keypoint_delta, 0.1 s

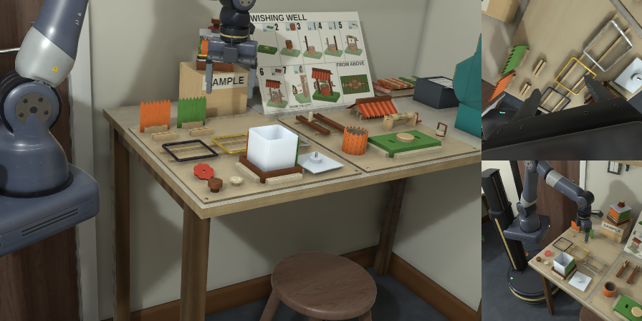R 1 377 1307, -1 100 1, 99 1 -12, 88. Base. Camera 507, 3 39 92, 100 -7 0

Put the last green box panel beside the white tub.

R462500535501500476501499528
